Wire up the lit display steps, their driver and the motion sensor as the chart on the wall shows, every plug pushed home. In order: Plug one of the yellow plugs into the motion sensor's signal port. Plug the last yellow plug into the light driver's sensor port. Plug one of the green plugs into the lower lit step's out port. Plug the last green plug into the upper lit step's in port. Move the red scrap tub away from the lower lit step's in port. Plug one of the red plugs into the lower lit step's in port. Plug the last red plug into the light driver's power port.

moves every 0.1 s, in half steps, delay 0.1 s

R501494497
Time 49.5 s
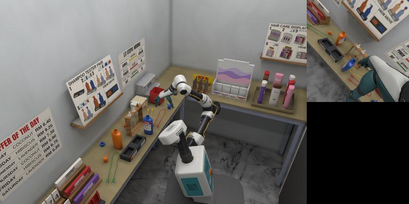C535 R505753598500600500402500521096t515488623i521606624m504606625r487607622l472604602e587759595

Rm500498500
Ri498500500m500481499r500489501l500498501
R500496496i496500500m500456485r500458494l502476507
Ri495500500m502445462r502437467l506446496
Rm502459456r503449447l507439468
Ri498500500m502483469r502477457l505461455
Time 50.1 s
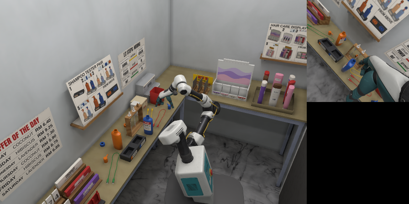C535 R505753598500600500402500521076t515488623i517605624m505552599r488550602l476562606e587759596

Rl501489465
Rm500499494r500500496l500500486
Rm500500496r500500498l501500496
R501492497r500500498l501500498
R503486497r500500498l501500498e496498506
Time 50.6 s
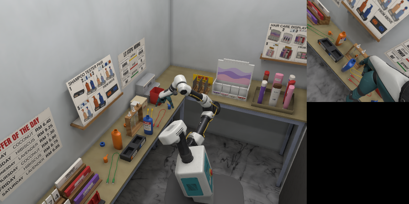C535 R505753598500600500402500521072t515488623i515605624m506544575r490539570l479538563e587759595

R505476496r500500498e497492510
R504468494501500502500r500500498l500500499e497484514
R502460495e497476514
R500454496r500501499l500501499e497466514
R501448497r500501499e500456511
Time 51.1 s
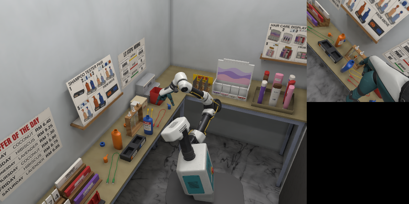C535 R506747598499600500402499521072t515488623i515605624m506544575r490539567l479538561e588754595

R500442496e510440498
R500436496e519424487
R500434496e519424487
R500440496501500502500e510440498
R499448496e504452505
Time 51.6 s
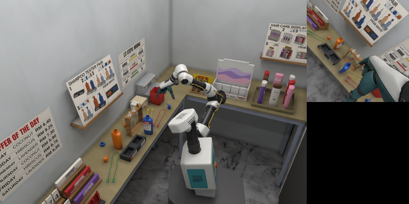C535 R506733597499600500402500521072t515488623i515605624m506544575r490540566l479539560e593736592

R499454498e502462510
R497454499e503456507
R497454497e503456507
R499450496e504450500
R499452496e503454503
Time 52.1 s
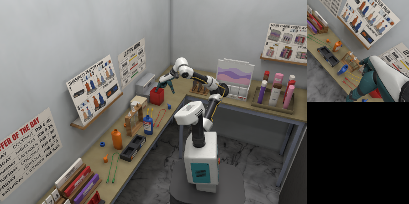C535 R506722598499600500402499520072t515488623i515605624m506544575r490540566l479539560e595722592

R499452496e503454503
R497456497e502458506
R497454497e503456503
R497454497e501456504
R499454496e502458506
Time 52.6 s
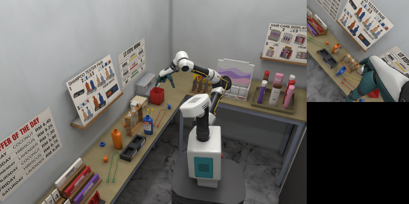C535 R506711597499600500402499520072t515488623i515605624m506544575r490540566l479539560e597708591

R497456497e500458506
R497456497e501458504
R497456497e501456502
R497454497e503454501
R497456499e500458504
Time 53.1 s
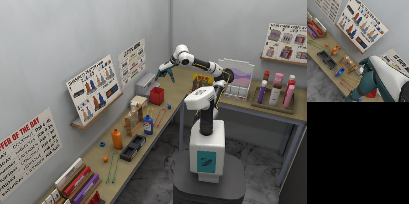C535 R506700597499600500402499520072t515488623i515605624m506544575r490540566l479539560e599695589

R496456500e500458504
R495458498500500500500e500460504
R497458497e500460504
R497458497e498464507
R495456498e498460507
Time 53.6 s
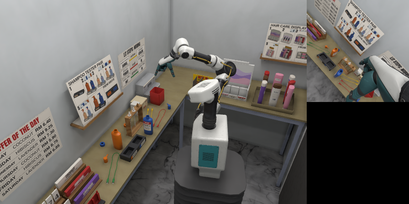C535 R506690597499600500402499520072t515488623i515605624m506544575r490540566l479539560e600682588

R495456498e498460507
R497456497e498462507
R497458497e498464507
R495460498499500498500e496466508
R495458498e497464510
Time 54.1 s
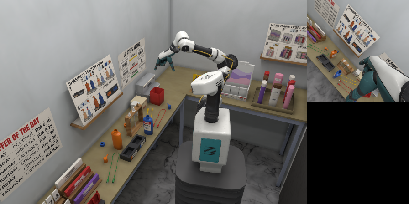C535 R506680598499600500402499520072t515488623i515605624m506544575r490540566l479539560e600671587

R495454498e497462510
R495454498e498466511
R495458498e495472515
R495464498e493482522
R495470498e492492524
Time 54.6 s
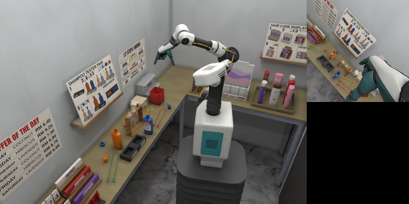C535 R505670598500600500402500521072t515488623i515605624m506544575r490540566l479539560e600660588

R495478498e494496517
R497486497e496498512
Re498504505
hold
R497494497
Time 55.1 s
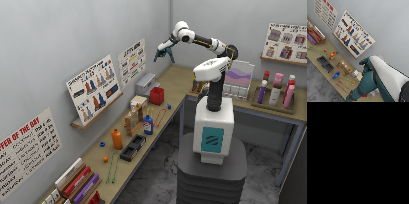C535 R505667598500600499402500520072t515488623i515605624m506544575r490540566l479539560e600657590

hold
hold
hold
B499499501
B498497503
B497495506
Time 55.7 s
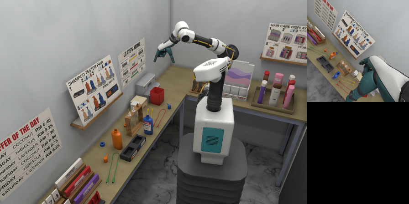C535 R505667598500600500402500520072t515488623i515605624m506544575r490540566l479539560e600657590

B495493509
B493490512
B491488515
B490486517
B489484520
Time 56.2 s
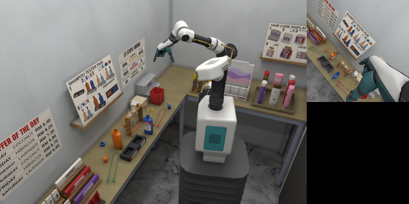C535 R505667599500600500401500517072t515488623i515605624m506544575r490540566l479539560e600657595

B488482522
B486479525
B485477527
B484476529
B482475531
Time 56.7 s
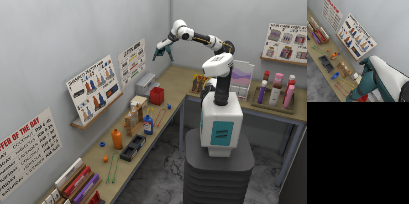C535 R503667603500600500400500508072t515488623i515605624m506544575r490540566l479539560e598657607

B481473533
B481471535
B480469537
B479468538
B478467539
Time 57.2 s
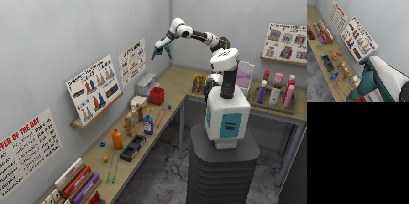C535 R501667608500600500400500496072t515488623i515605624m506544575r490540566l479539560e595657624

B477466540
B477465542
B477464543
B476464544
B475463544
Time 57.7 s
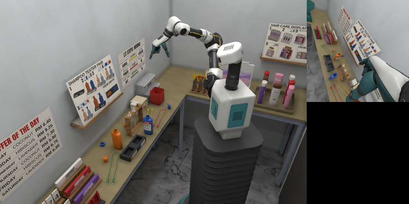C535 R498667614500600500402500481072t515488623i515605624m506544575r490540566l479539560e588656644

B476463544
B476463544
B476463545
B476463544
B476463544
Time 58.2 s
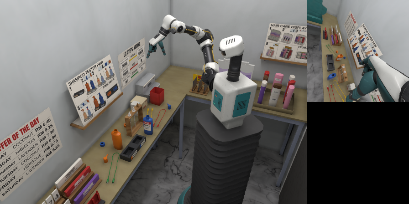C535 R493667621500600499406500465072t515488623i515605624m506544575r490540566l479539560e577656664

B476464544
B476464544
B476465542
B477465541
B478466540
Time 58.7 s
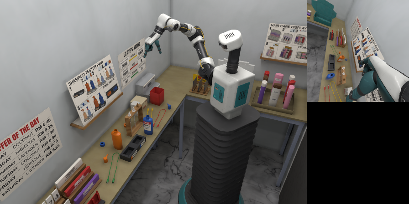C535 R487667625500600500413500451072t515488623i515605624m506544575r490540566l479539560e563656681

B479468539
B479469538
B480471536
B481472534
B482473532
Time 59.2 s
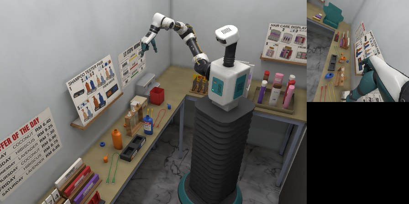C535 R481667629500600499421500439072t515488623i515605624m506544575r490540566l479539560e549656695

B483475529
B484477528
B486479526
B487481523
B488482521
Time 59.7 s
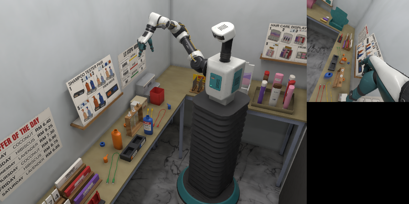C535 R476667631500600499428500431072t515488623i515605624m506544575r490540566l479539560e537656704

B489485519
B491487516
B493489513
B494491510
B496494508
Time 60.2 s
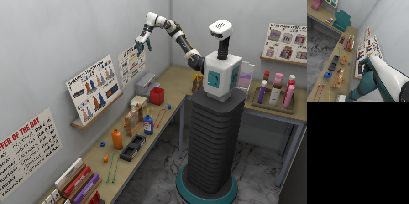C535 R474667632500600499432500426072t515488623i515605624m506544575r490540566l479539560e529656709

B497496505
hold
hold
hold
hold
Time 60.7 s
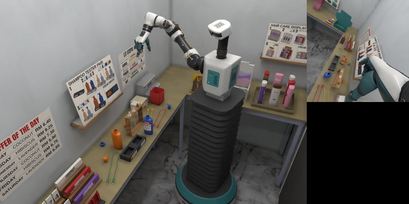C535 R473667632500600500433500425072t515488623i515605624m506544575r490540566l479539560e527656710

hold
R468492461482496509500t500504501i500496501
R439486427464494518500t500512501i500489501
R423484407454492519500t500512501i500487501
R421484408454490519500t500512499i500487495
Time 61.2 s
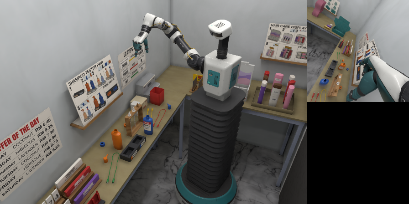C535 R467666626495599488435488425064t515493624i516600625m506544575r490540566l479539560e523659709

R427482412452490520500t500510493i500487487
R435480417452492520500t500512486i500487483
R443478421449492519500t501511484i501490488
R447478426451492518500t501512489i501490495
R453478432451492518500t501512494i501490499
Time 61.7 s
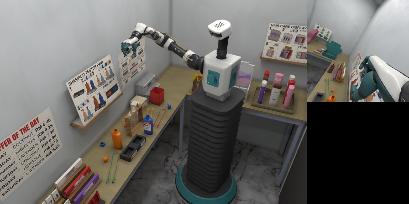C535 R450662604483585449446449433032t516513612i516577609m506544575r490540566l479539560e506676703

R457478437451492518500t501510498i501495500
R465480440451492516500t500502499i500496500e460584462
R470484449451492516500t500499500i500498500e481548477
R480488458453492517500t500499500e487548481
R487492466453492517500t500503500e480582463
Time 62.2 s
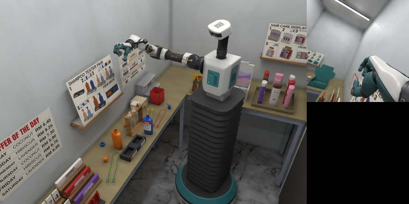C535 R439657589479554419459420457017t517523606i517568608m506544575r490540566l479539560e496695695

R493494470453492517500t500501499i500497499m500500499
R497500475454492515500t500507498i501492497m500500497r500500498l500500498
R506506481457494516500t500502500i500497499m500500499r500500499l500500499
R512510487457494516500i499502501m500500501l500500501
R521514492457494516500r500500501l500500501
